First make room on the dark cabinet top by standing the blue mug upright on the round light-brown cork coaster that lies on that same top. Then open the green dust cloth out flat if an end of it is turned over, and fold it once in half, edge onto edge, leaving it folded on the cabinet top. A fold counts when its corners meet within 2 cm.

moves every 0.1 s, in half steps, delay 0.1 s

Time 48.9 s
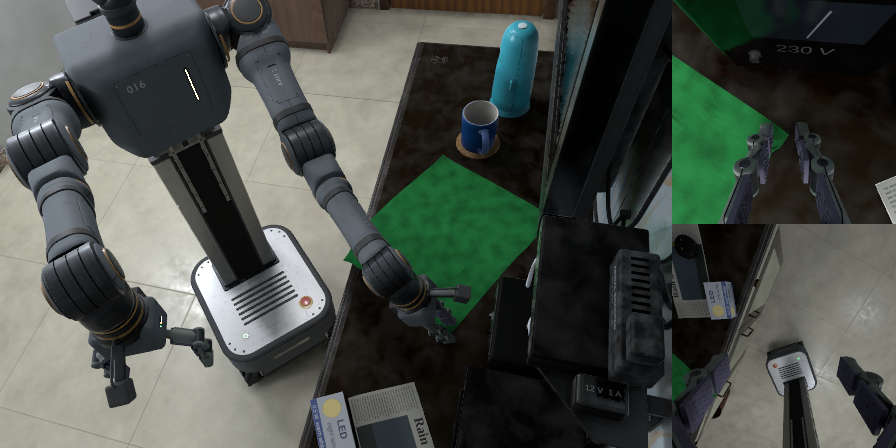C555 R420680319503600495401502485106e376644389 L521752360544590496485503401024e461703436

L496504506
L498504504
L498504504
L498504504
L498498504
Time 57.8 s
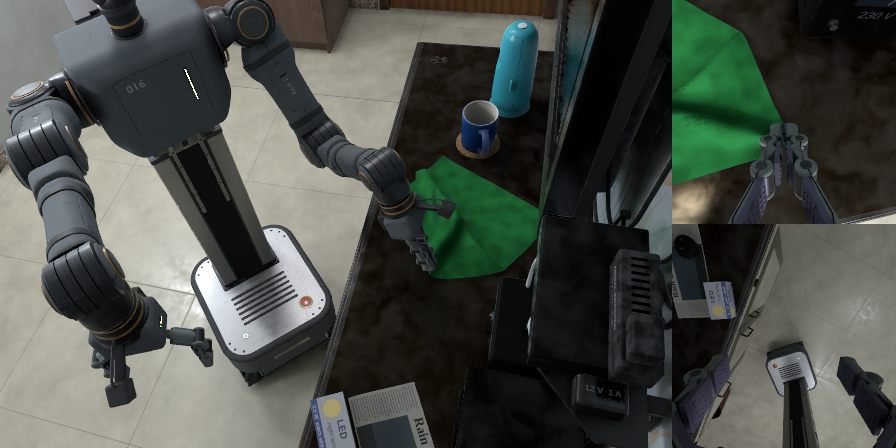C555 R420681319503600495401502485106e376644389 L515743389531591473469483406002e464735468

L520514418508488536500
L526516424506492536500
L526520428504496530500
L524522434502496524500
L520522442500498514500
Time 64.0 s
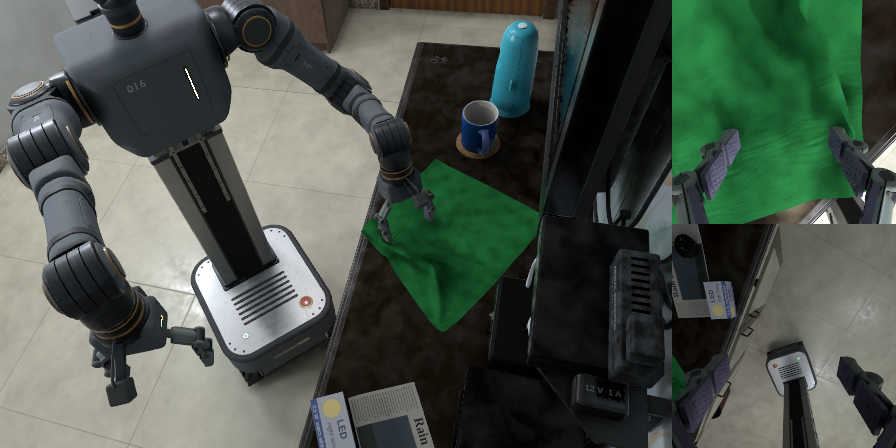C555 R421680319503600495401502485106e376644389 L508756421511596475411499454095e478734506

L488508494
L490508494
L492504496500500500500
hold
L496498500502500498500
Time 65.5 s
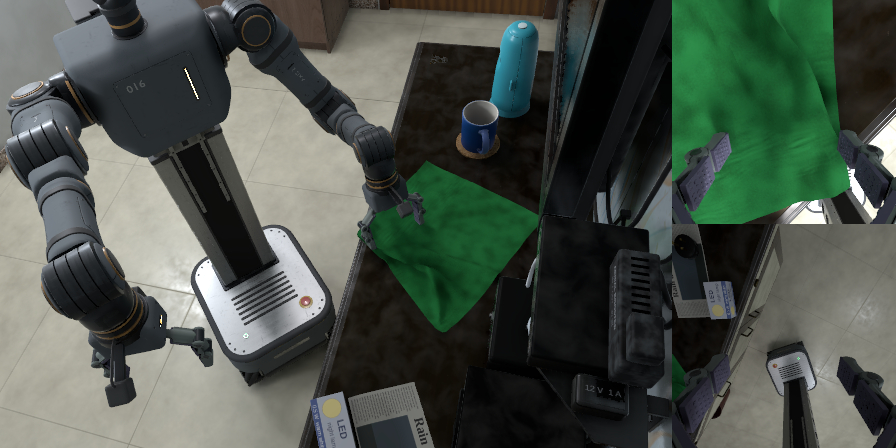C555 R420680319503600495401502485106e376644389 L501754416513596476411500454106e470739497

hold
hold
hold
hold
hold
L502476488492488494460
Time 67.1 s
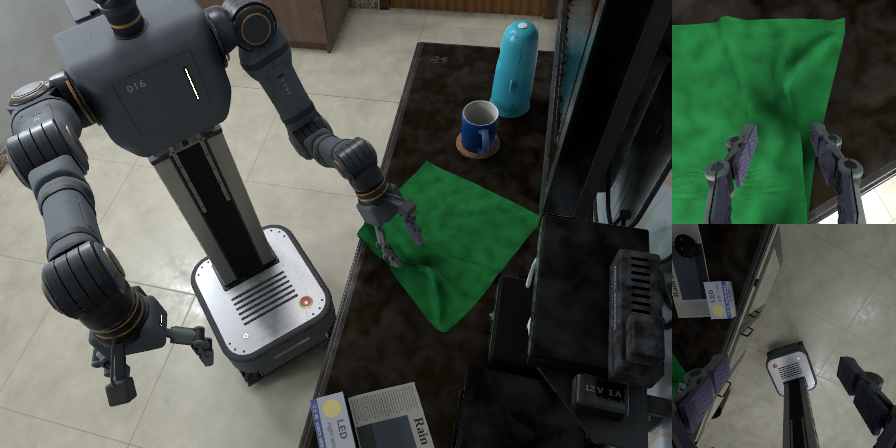C555 R420680319503600495401502485106e376644389 L506749403536587466431500427058e455744483

hold
L498498502
L498504504
L500518504
L500526504
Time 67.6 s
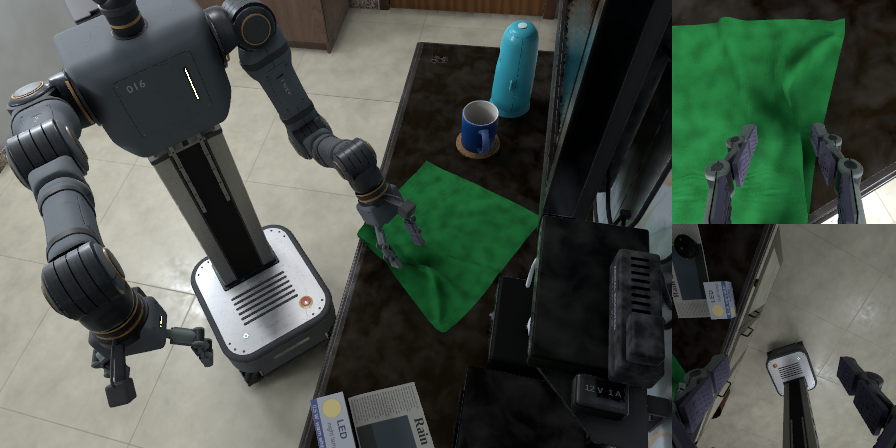C555 R420680319503600495401502485106e376644389 L506750403537587466431500427058e455744483

L500526504
L500518502
L498510502
L496504498500500500510
L494504496
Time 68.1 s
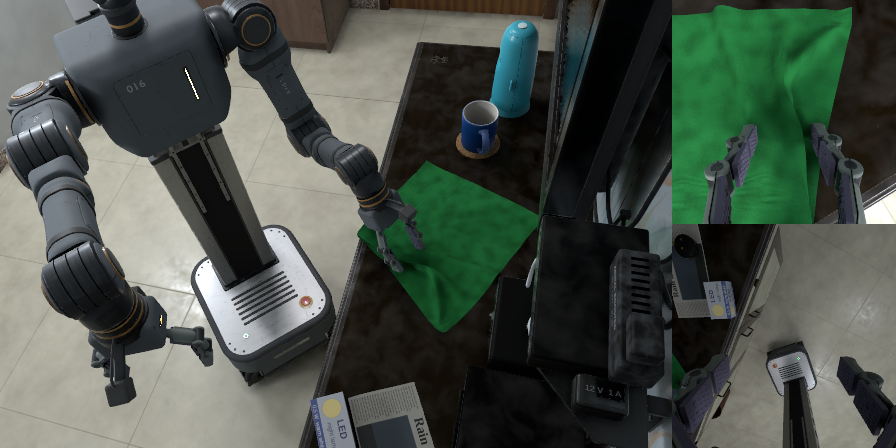C555 R420680319503600495401502485106e376644389 L506754403537586466431500427058e454745486

L492506490500500500522
L492508488
L490508486500500500520
L490508486
L492508486500500500514
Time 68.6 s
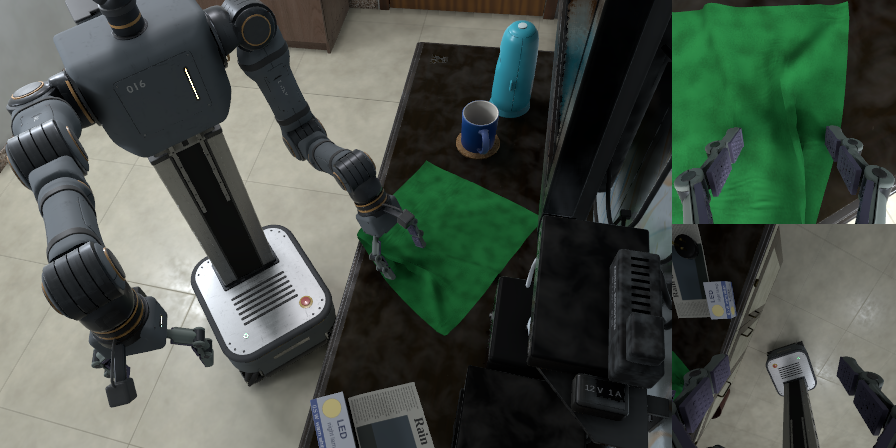C555 R420681319503600495401502485106e376644389 L505755401536587466431500427090e451745484

L492508486
L494508488500500500510
L494508490
L496506492
hold
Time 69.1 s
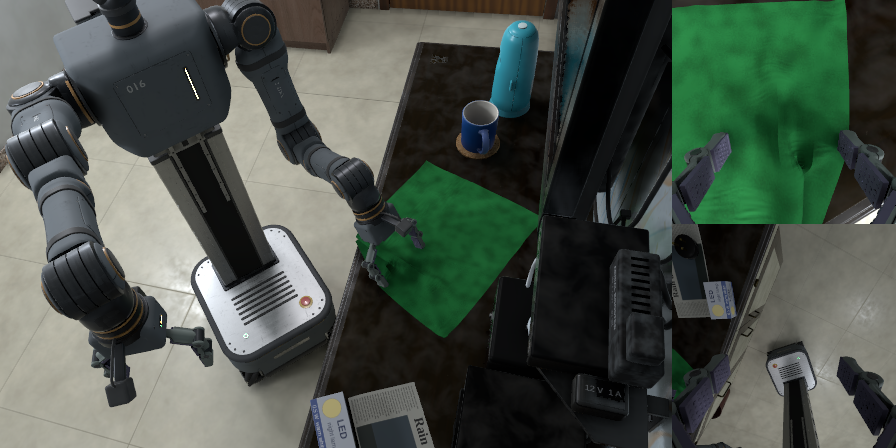C555 R420680319503600495401502485106e376644389 L503757398536587466431500427106e448745481

L498500500502500496500
L500496500508500492500
L496494498510500490500
L490496492
L484498486
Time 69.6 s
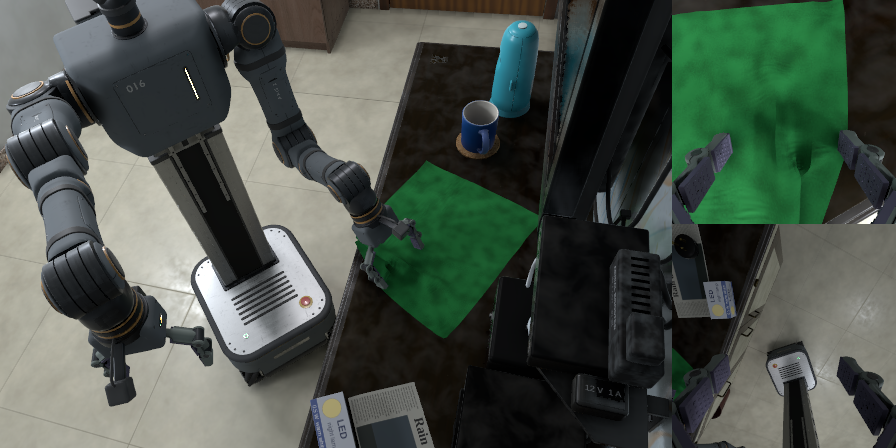C555 R420680319503600495401502485106e376644389 L503757397540586469431506427106e444745477

L482498484
L484498486
hold
L496494498498500502500
L498488500492500506500
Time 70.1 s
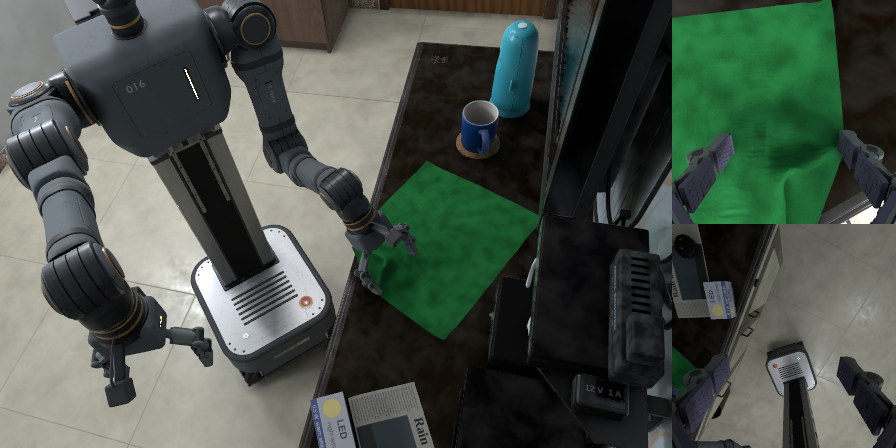C555 R420680319503600495401502485106e376644389 L500757394540586470432506427106e440744474

L500474502490500508500
L500460504
L498460502
L498472502
hold
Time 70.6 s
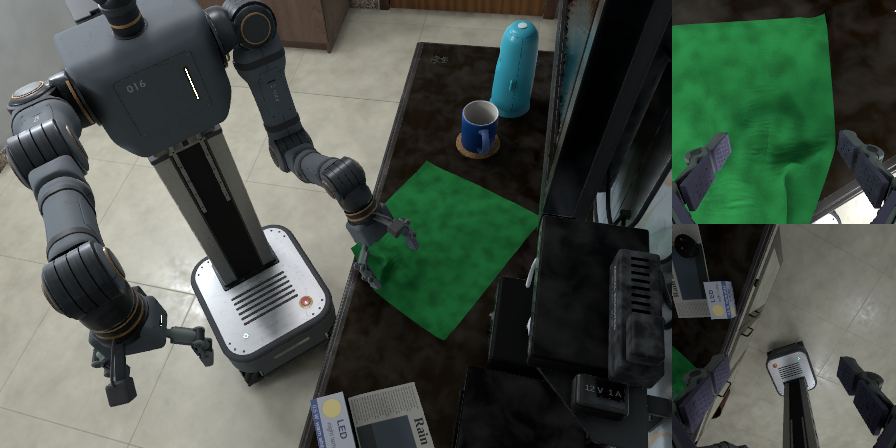C555 R420680319503600495401502485106e376644389 L500751394537586466431500427106e444744474

hold
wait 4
L500500502
hold
hold
hold
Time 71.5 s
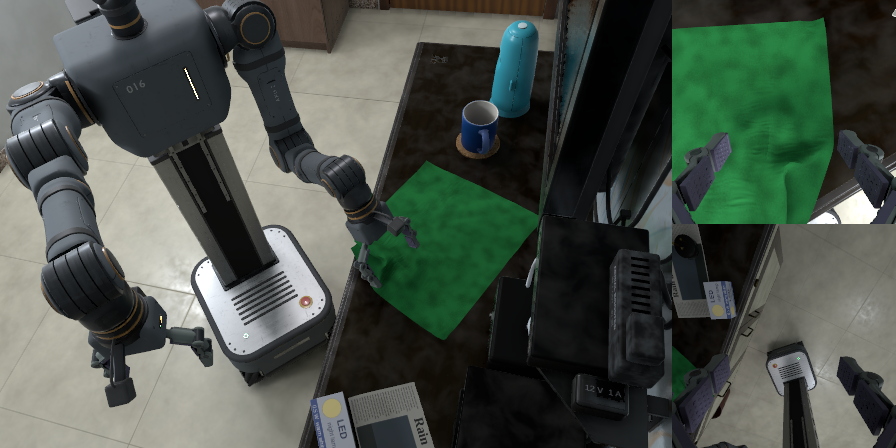C555 R420680319503600495401502485106e376644389 L500750394537586466431501427106e444744473

L512492520502500504460
L528486542504502506460
L546478572506502510460
L558478592508502514460
L562480608512502518460
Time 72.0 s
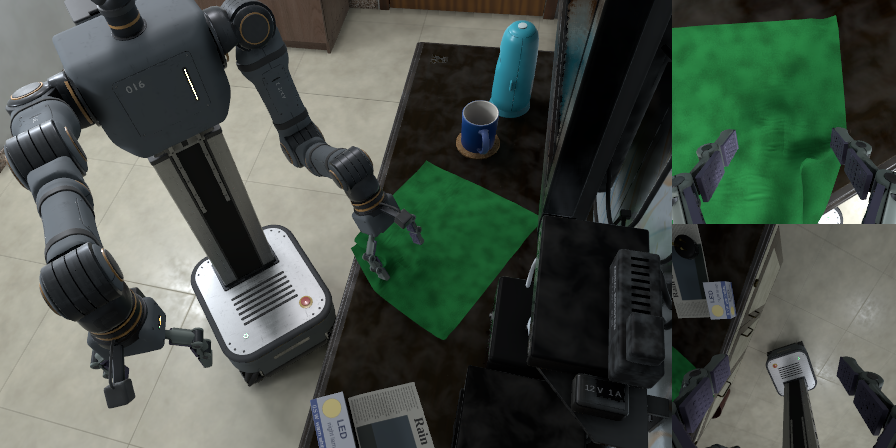C555 R420680319503600495401502485106e376644389 L504749399534588467431500428089e453743479

L562484614516500520460
L560488620520498522460
L556492620522496524462
L550498620524492524500
L542504614524490522500
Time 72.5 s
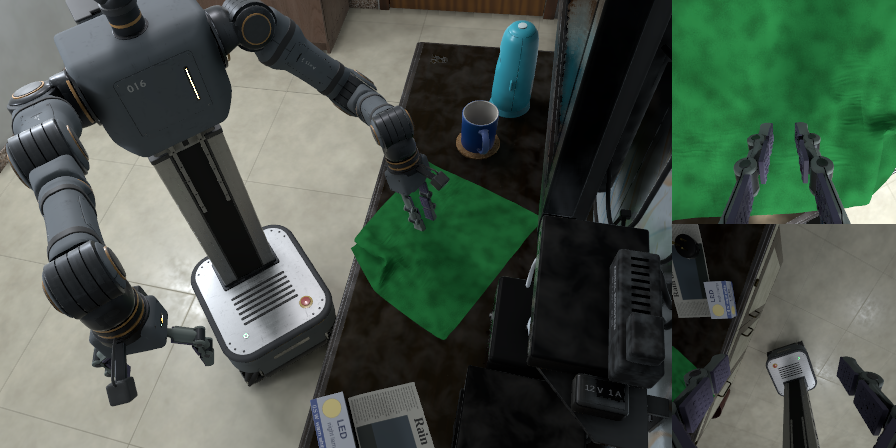C555 R421680319503600495401502485106e376644389 L517746422522595478431499427016e484729505

L530514590518492518500
L520522562512494512500
L508530534
L502530516504498502500
L498526506
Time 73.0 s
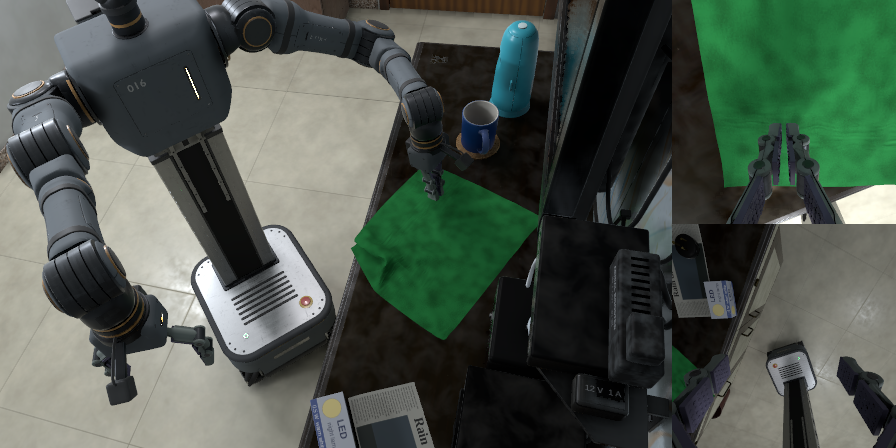C555 R421680319503600495401502485106e376644389 L524750439511599490435499424005e494712521

L498518502
L496510502
L498504504
L508502512
L520502522
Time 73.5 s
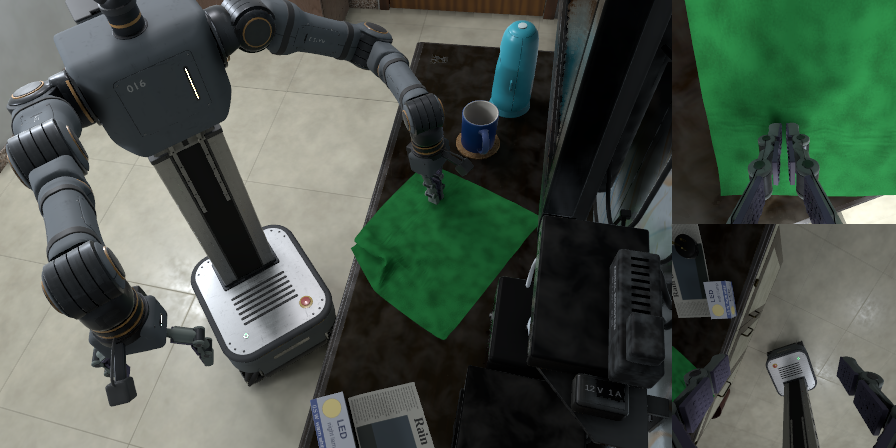C555 R420680319503600495401502485106e376644389 L524754440511599491436500424005e493714521

L530502532
L536502536
L536502538
L532502534
L520502524
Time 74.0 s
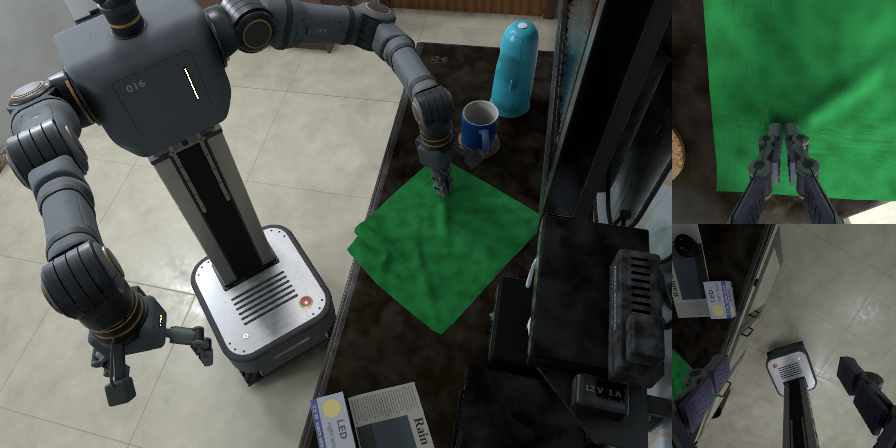C555 R420680319503600495401502485106e376644389 L531754445511599491436500424004e497701528

L510500514
L502494508
L500484506
L498466504
L496450504
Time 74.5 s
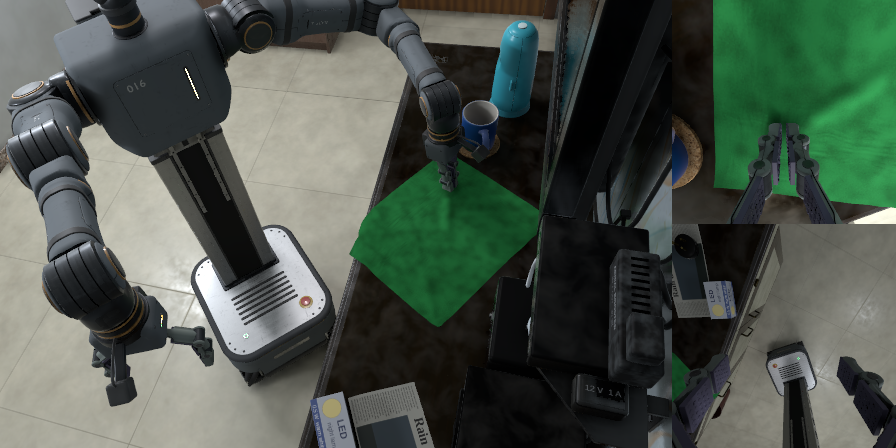C555 R421681319503600495401502485106e376645389 L533753448511599491436500423005e498696529

L494458504
L494474504
L496490504
hold
hold
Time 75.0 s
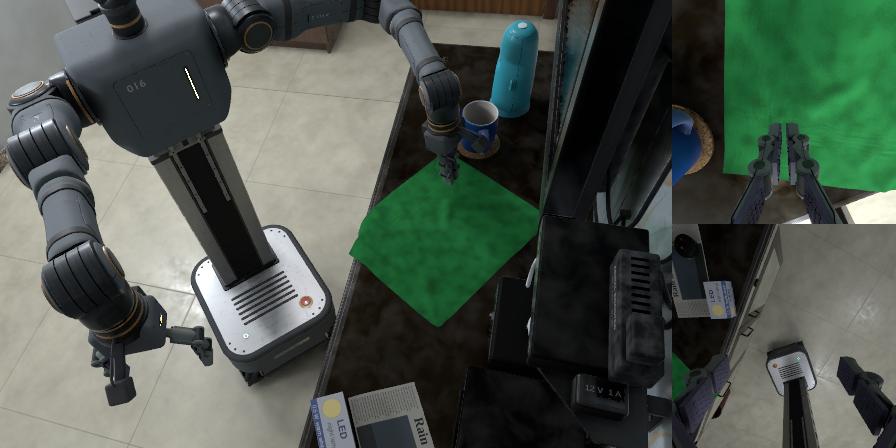C555 R420680319503600495401502485106e376644389 L533747447511599491436500424005e500689530

hold
hold
hold
L494496506
L494496508
hold
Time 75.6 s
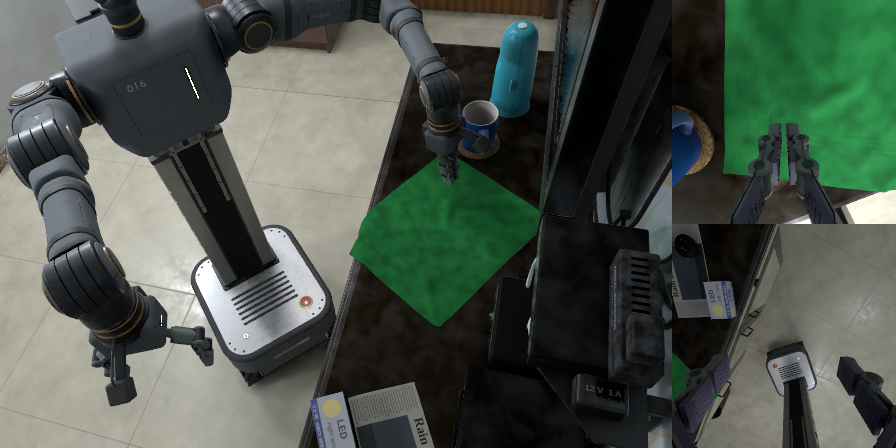C555 R420680319503600495401502485106e376644389 L533747447511599491436500424005e500689530

L494496506
L494496504
hold
hold
L512488488492486496519
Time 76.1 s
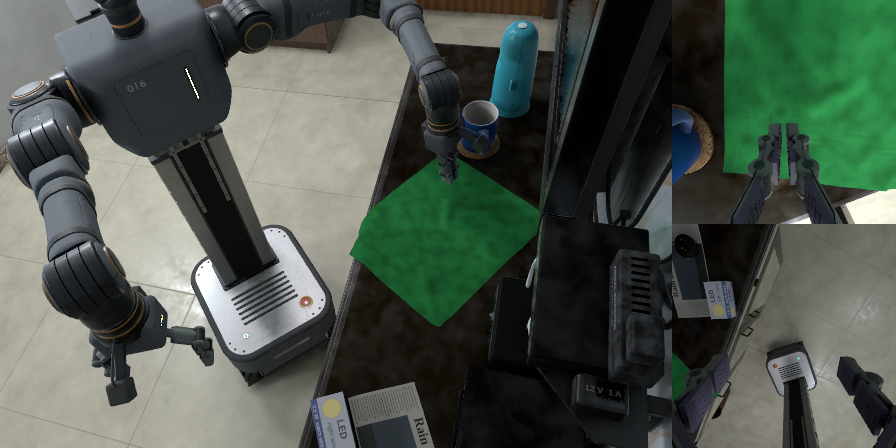C555 R421680319503600495401502485106e376644389 L533747448511599491436500424005e500686530

L530482468484470490500
L548476440476452484500
L556478420472438482500
L550486398472432488500
L534496382476432496500
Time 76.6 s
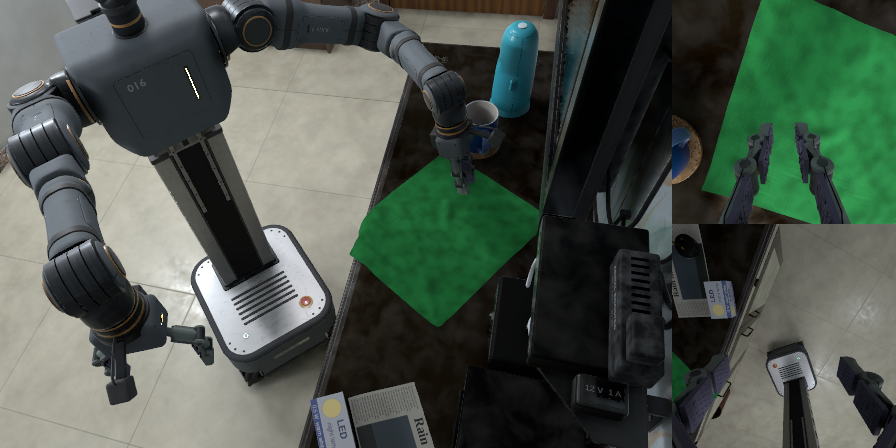C555 R421680319503600495401502485106e376644389 L543743435524595481464491407024e496710517

L508506372486444502500
L486512368494458506500
L468512368500470508500
L458510370504480508500
L448504374508490508500
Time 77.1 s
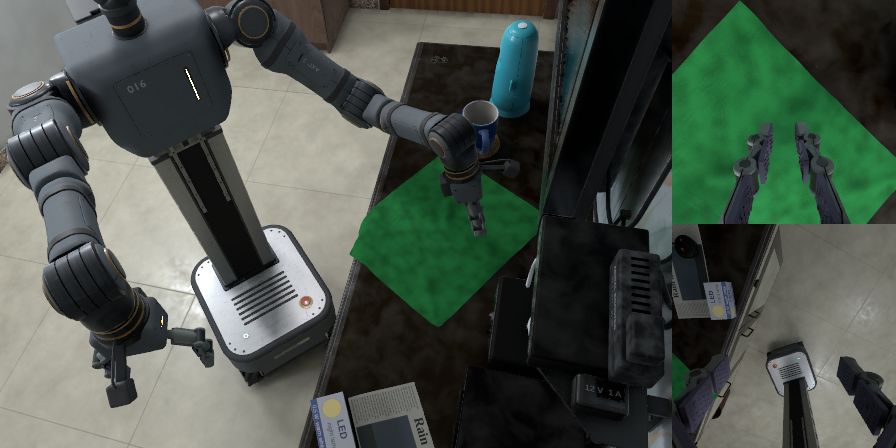C555 R421680319503600495401502485106e376644389 L542746411524596484493485401024e487724485

L442500376510496506500
L436494380512502502500
L434490382512506498500
L430486384514510494500
L428482390514514490500
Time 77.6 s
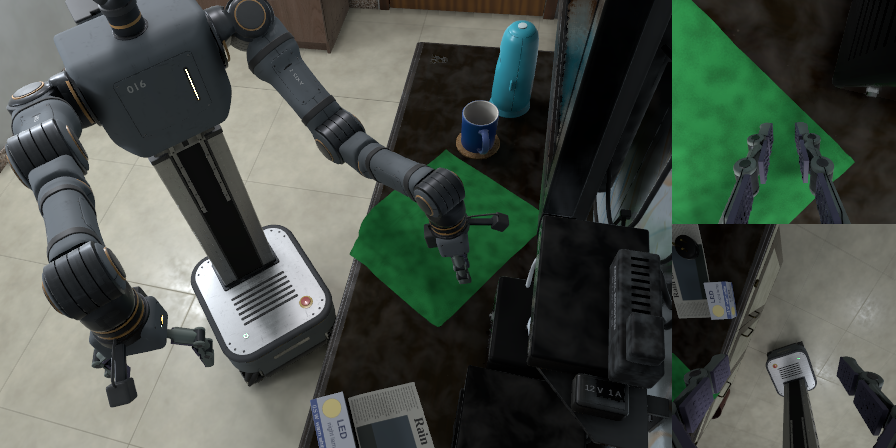C555 R421680319503600495401502485106e376644389 L531746385521597492495493400024e475718456

L430486400514516488500
L438496414512514488500
L456516442508510492500
L476532468
L490530490
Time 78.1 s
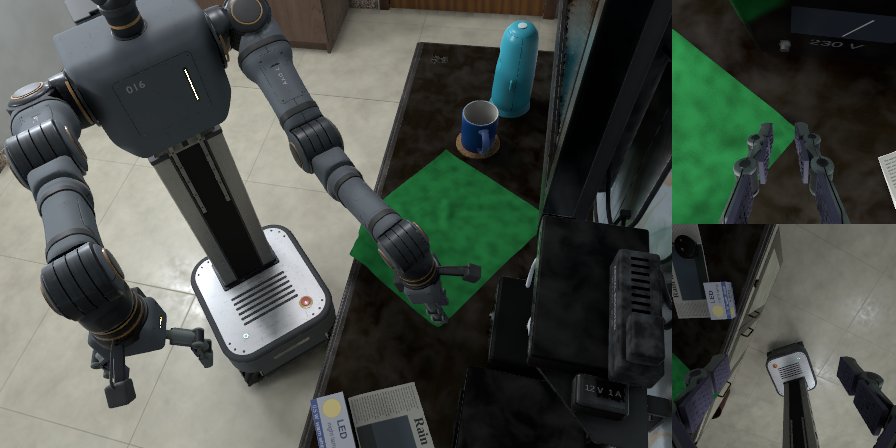C555 R420680319503600495401502485106e376644389 L519746366527596499486503401024e465704439

hold
hold
hold
hold
hold
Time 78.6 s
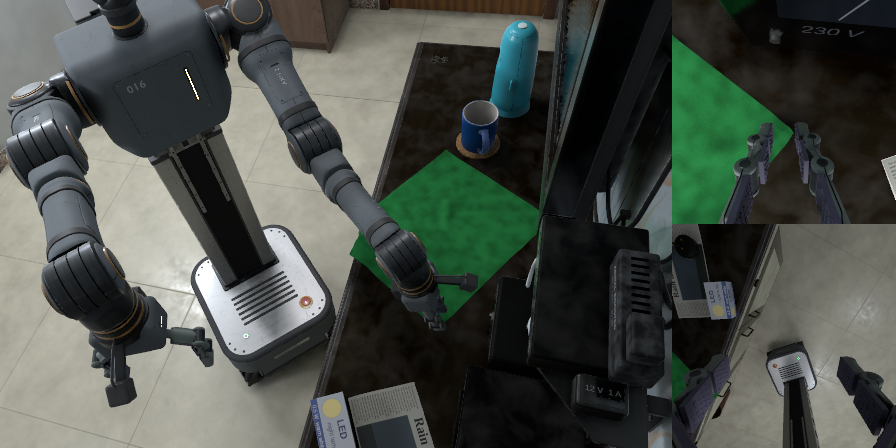C555 R420680319503600495401502485106e376644389 L518750365528596499486503401024e464704438

hold
L500498504
hold
L500498504
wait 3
L496502502
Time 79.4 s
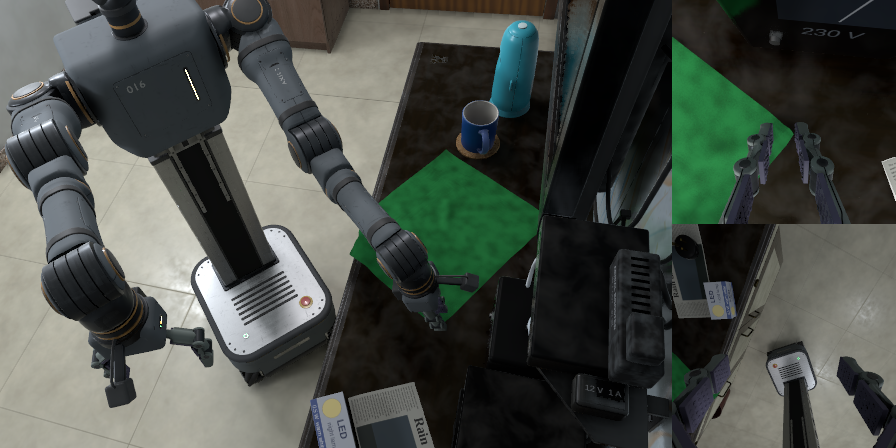C555 R420680319503600495401502485106e376644389 L519750365528596499486503401024e465704438

L494506500
L492508500
L492508500
L494508500
L496506502
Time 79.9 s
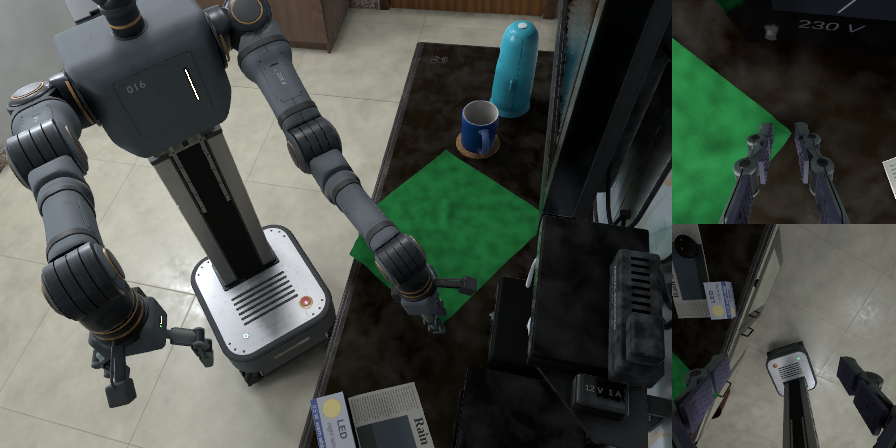C555 R420680319503600495401502485106e376644389 L518752365527596499486503401024e464703438

L498504502
L498504504
L498504504
L498504506
L498504506
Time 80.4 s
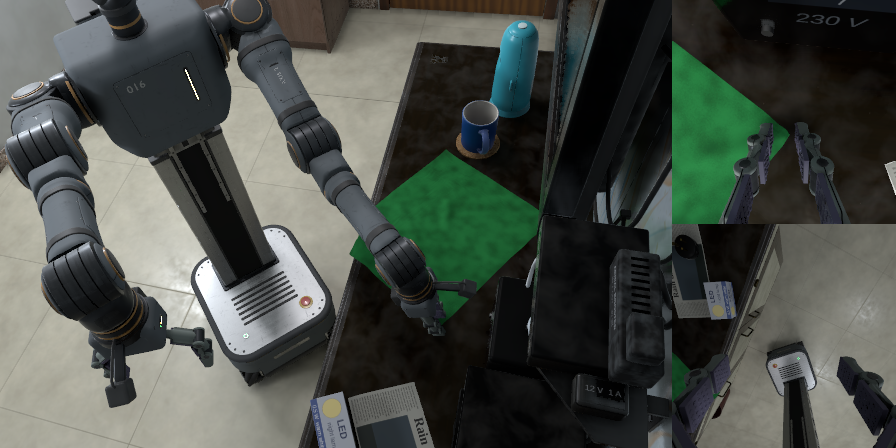C555 R420680319503600495401502485106e376644389 L518753364528596499486503401024e464703438

L496504506
L496504504
L496506504500500500493
L498498504
hold
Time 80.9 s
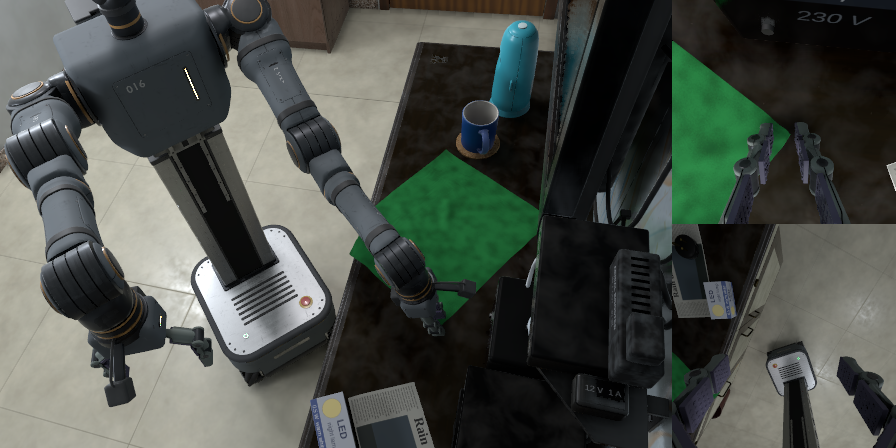C555 R420680319503600495401502485106e376644389 L518754364528596499486503401019e464703438

hold
hold
hold
hold
L498498506498500500493
L498498508
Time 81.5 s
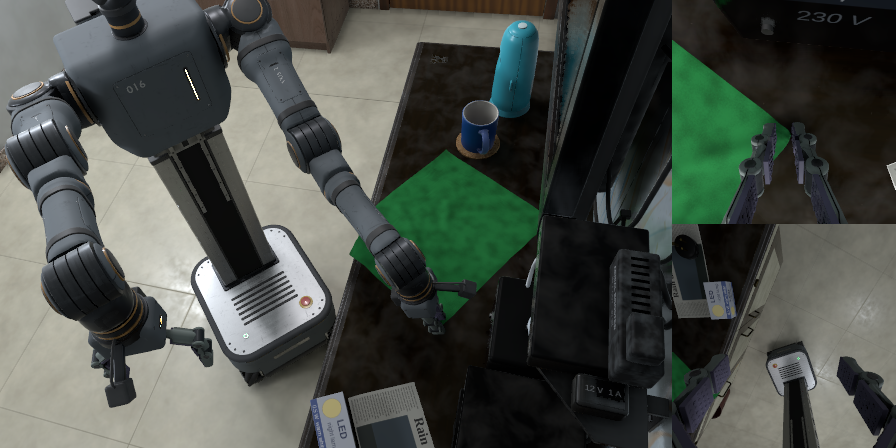C555 R420680319503600495401502485106e376644389 L518754364528596499486503401017e464703438

L500498512500500500492
L500498514500500500495
L500500516
hold
hold
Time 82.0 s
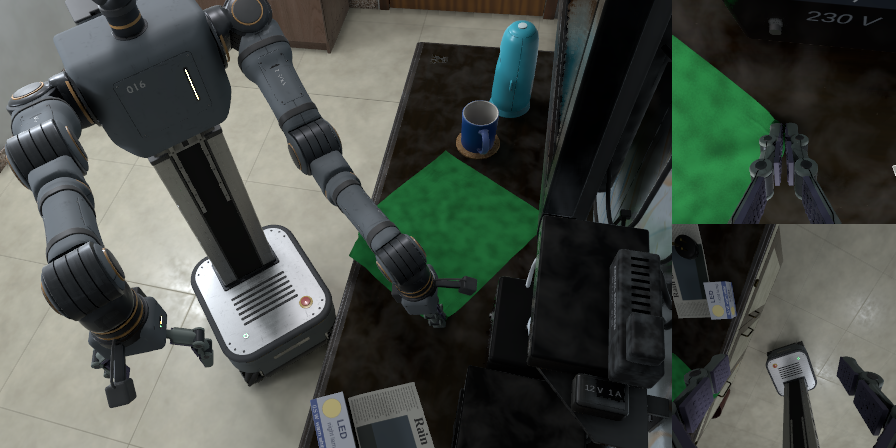C555 R420680319503600495401502485106e376644389 L518754366527596498486502401002e464706439

hold
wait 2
L498480520500500498500
L498460538498500496500
L500442562496500494500
L504438582494500492500
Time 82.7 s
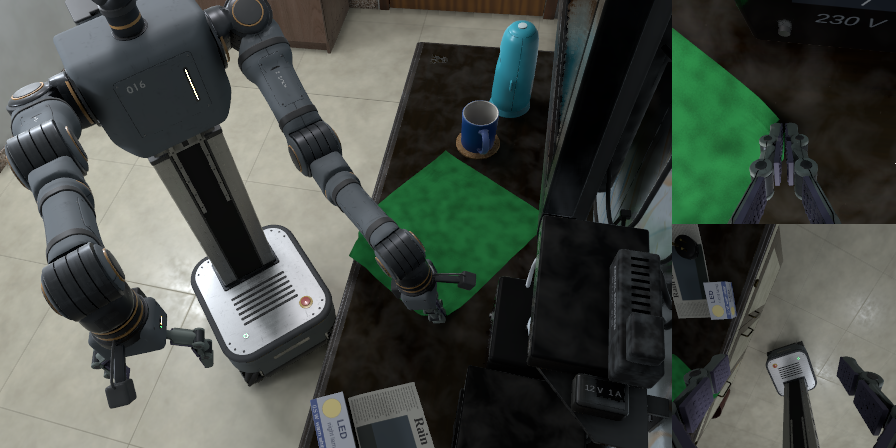C555 R420680319503600495401502485106e376644389 L518751369528596498486502401002e464710441

L512444598488504498500
L520456606480508506500
L530466612472512514500
L538476616466516520500
L542480620464518522500
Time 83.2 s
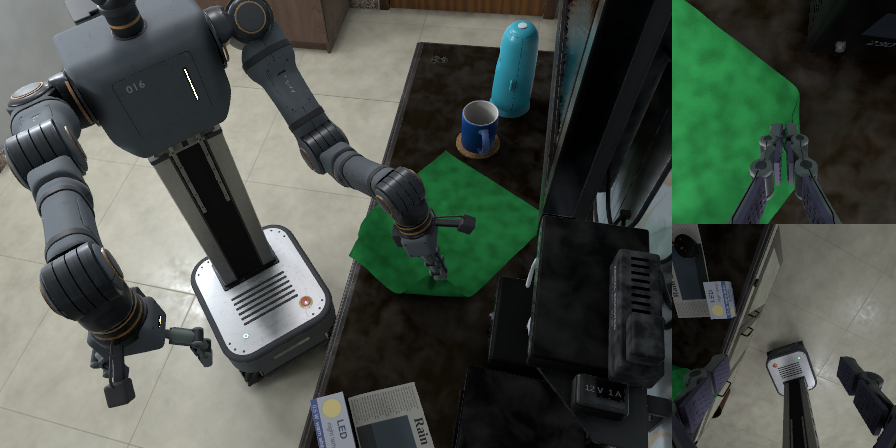C555 R420680319503600495401502485106e376644389 L521741387527595486482490402002e468725457

L544484620466520522500
L548488620484522516500
L554494618504526506500
L562502614518530498500
L568508604524530492500
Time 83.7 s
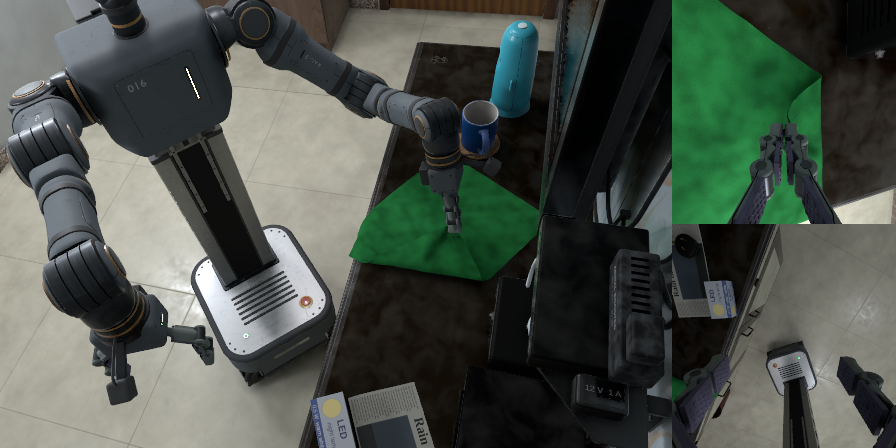C555 R421680320503600495401502485106e376644389 L533739415512594467469473409002e492720499

L566508580522530486500
L562506554520530478500
L558504530518530472500
L558502516516530468500
L558502504516532470500
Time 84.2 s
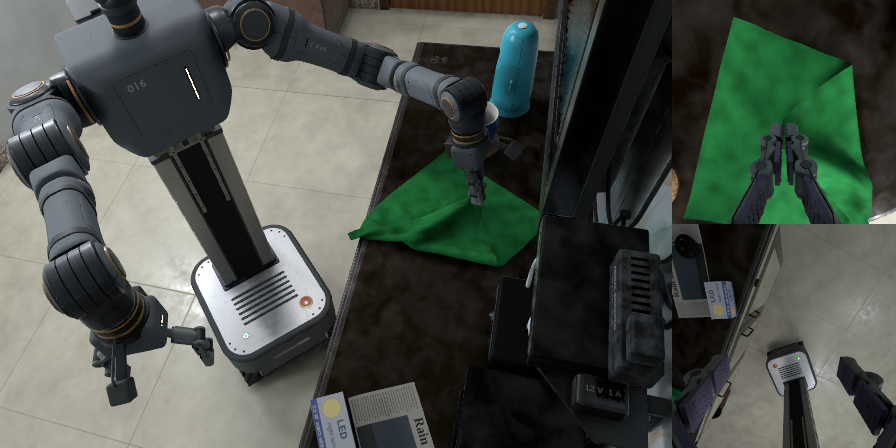C555 R421680319503600495401502485106e376644389 L547741428518596478446491416002e495716504

L560504498518534472500
L560508490520536474500
L556510486520536474500
L548512484516534470500
L540510486512532466500
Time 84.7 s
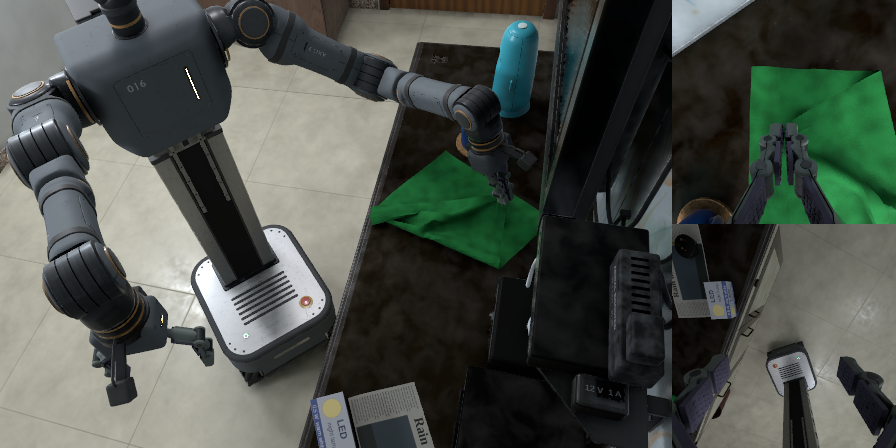C555 R421680319503600495401502485106e376644389 L559743427530594484429511431002e494717496

L534510484508530462500
L532510484506530462500
L534512480498532466500
L540514476492534474500
L542516474486534480500
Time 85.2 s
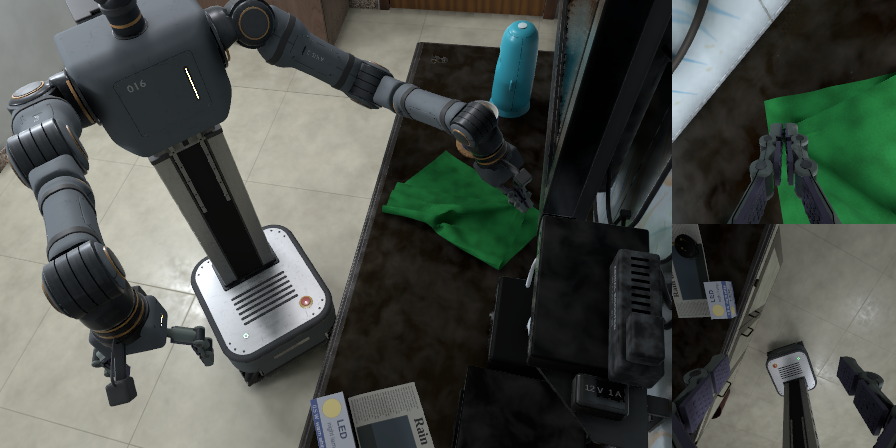C555 R420680319503600495401502485106e376644389 L568746423548585480420534450002e492721496

L540514474484532486500
L526508484486522490500
L512502492
hold
hold
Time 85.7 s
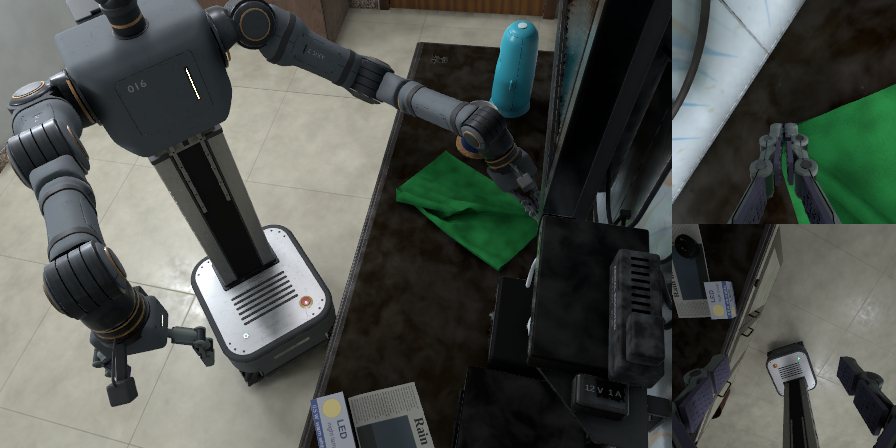C555 R421680319503600495401502485106e376644389 L575749419551578463415538463002e492720499

hold
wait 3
L496496500
hold
hold
L496496500
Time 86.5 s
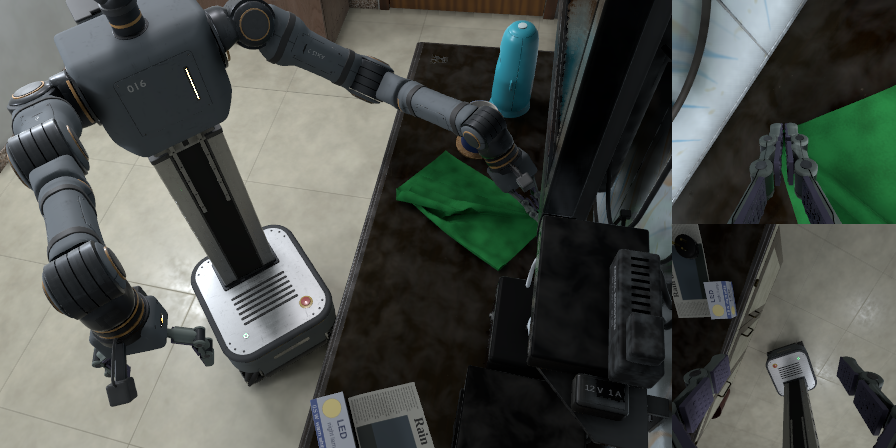C555 R421680319503600495401502485106e376644389 L575749419551578463415538463002e492720499

L496500500
L498504498
L502510496
L504512494
L506508496500500500516
L508498504
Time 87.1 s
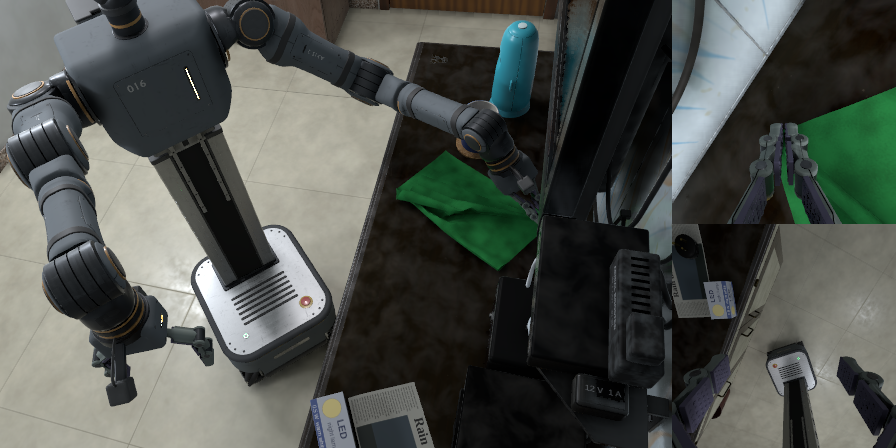C555 R421680319503600495401502485106e376644389 L576751418551578463415538463002e492721497

L510490508
hold
L496484508
L482470514
L470452520
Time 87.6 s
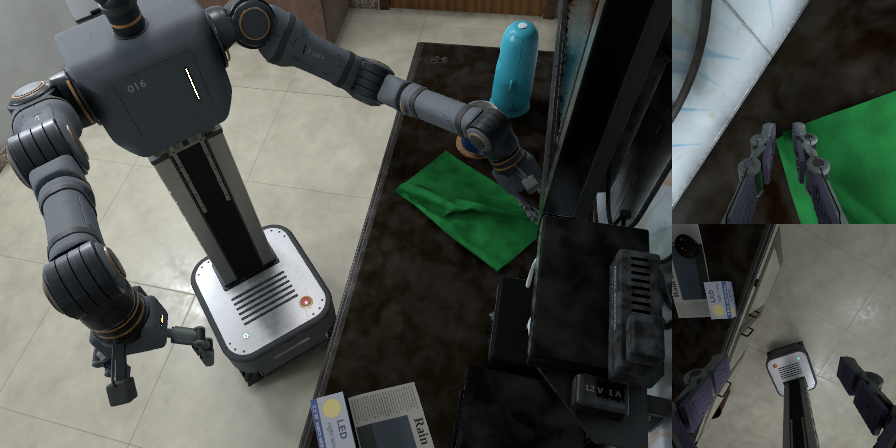C555 R421680319503600495401502485106e376644389 L578750418551578463415538463018e492720497

L462434524
L456438528500494504506
L450454530498480510500
L446476530496468516500
L442490530494462518500
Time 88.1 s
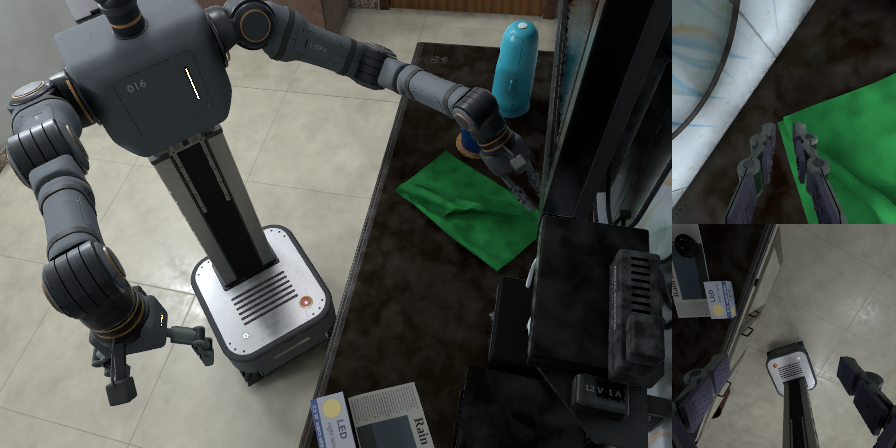C555 R420680319503600495401502485106e376644389 L569739424551579466417535457024e495716508

L438498530494458520500
L436500532494458520500
L436502532494458520500
L436500534496458520500
L436500532496458520500
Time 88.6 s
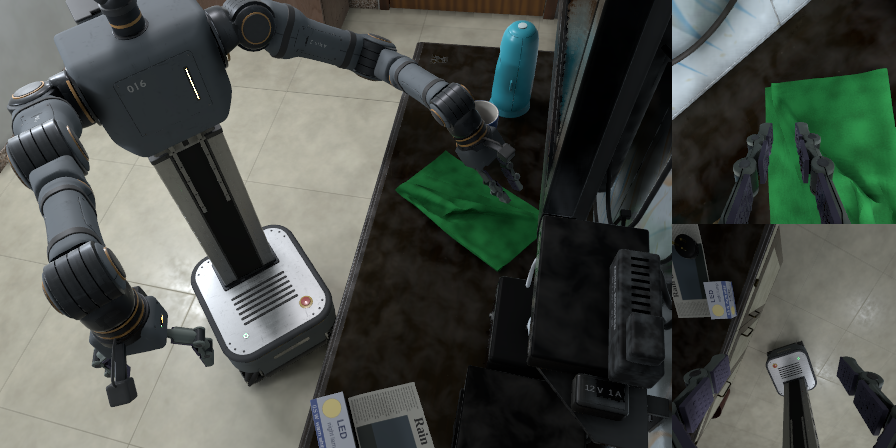C555 R421680319503600495401502485106e376644389 L558739429549584476428524435024e494715513

L436502532496456520500
L436502532494456520500
L436500532494456520500
L434500534494458520500
L434500534494458520500
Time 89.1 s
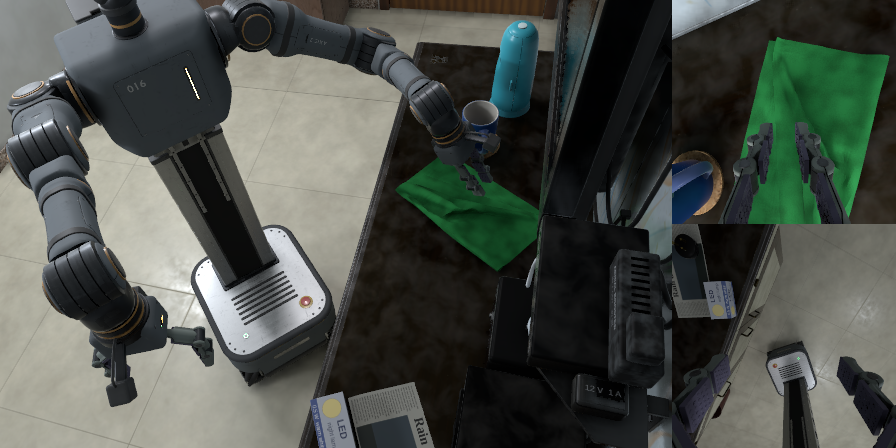C555 R421680319503600495401502485106e376644389 L546740435543589487449512415024e495713516

L436502534496458520500
L436500532496458520500
L438500532496458520500
L440500530496460518500
L452500524496470514500
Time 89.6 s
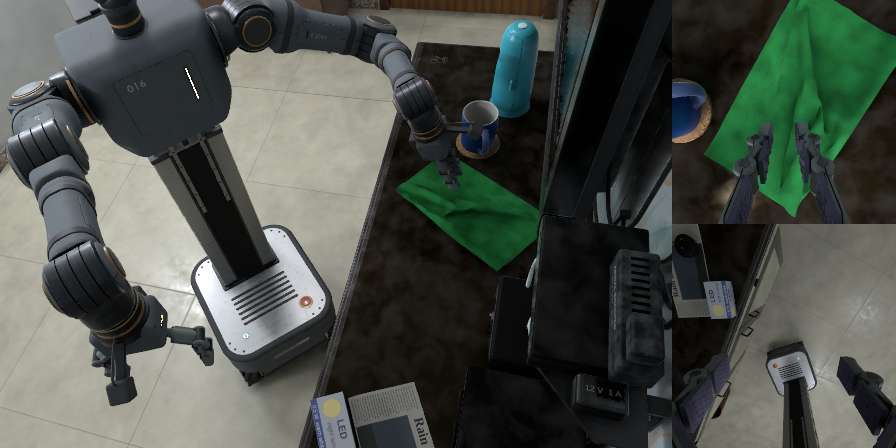C555 R421680319503600495401502485106e376644389 L533740441533594495475503403024e496709521

L470500516498482510500
hold
hold
hold
hold
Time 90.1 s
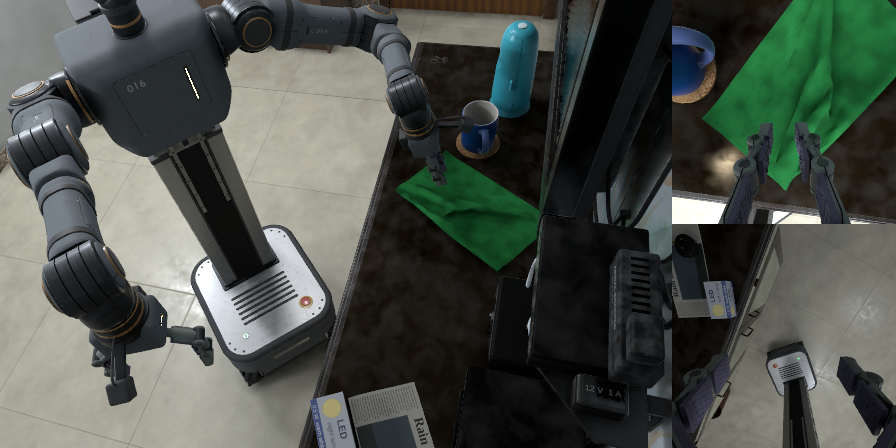C555 R420680319503600495401502485106e376644389 L527740444528596498489501401024e497705524

hold
hold
L498496506
hold
hold
L496498504
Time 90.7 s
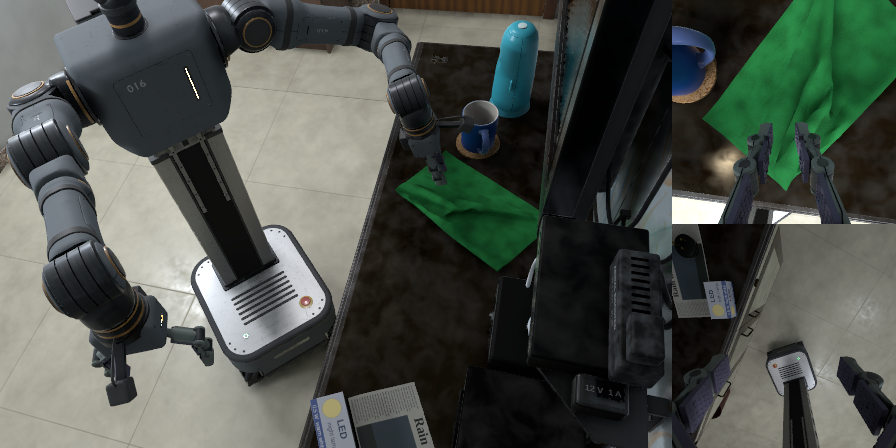C555 R421680319503600495401502485106e376644389 L527740444527596498489501401024e497704524

hold
hold
R494496504e502504498 L496494504
R494488504e502496498 L498486504e498492498
R494474504e502482498 L498472504e498478498
R494460506e502466498 L498456504e498466498
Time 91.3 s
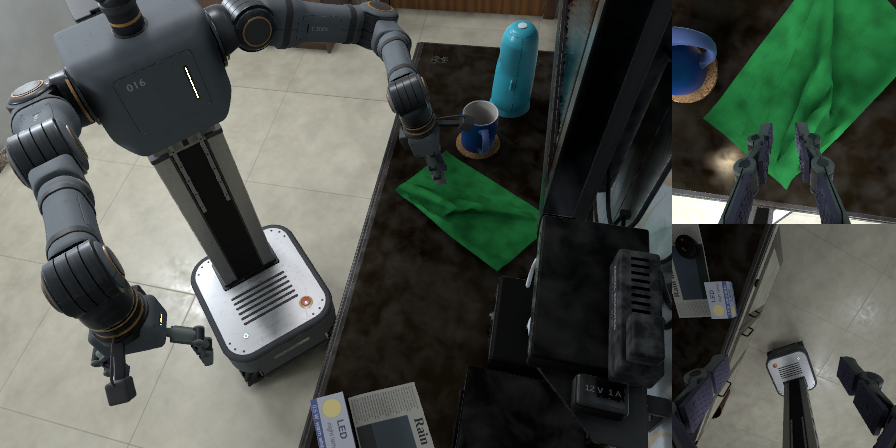C555 R421679319503600495401502485106e376643389 L527739444527596498489501401024e497702524

R494446506e504470494 L496442502e500456496
R494436506e506474490 L496434502e500450496
R494436504e506470492 L496434502e500448496
R494438504e504458494 L498436504e500448496
R494440504e502450498 L498436504e500448496
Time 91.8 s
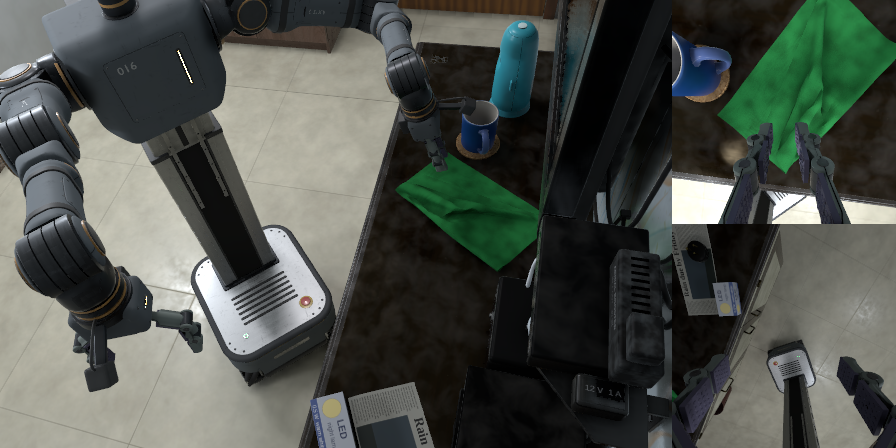C555 R421666319503600495401502485106e377635387 L527726444527596497489500401024e498690524

R494440504e500446500 L498438504e498450496
R494440506e500446500 L496438504e498450496
R494442506e500444500 L496442504e498452496
R494444506e500444500 L496442504e498450496
R494442504e500444500 L496440504e498450496
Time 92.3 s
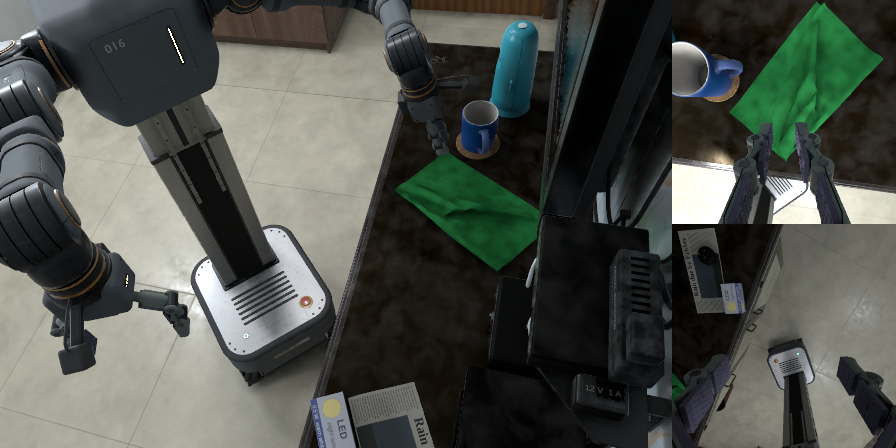C555 R421653319503600495401502485106e377622387 L527714444527596497489501401024e498677524

R494442504e500444500 L496440504e498450496
R494442504e500444500 L496440504e498450496
R494448506e498436502 L496444504e496454496
R492458506e496428506 L498454504e496460496
R492472506e496448506 L498470502e496476496
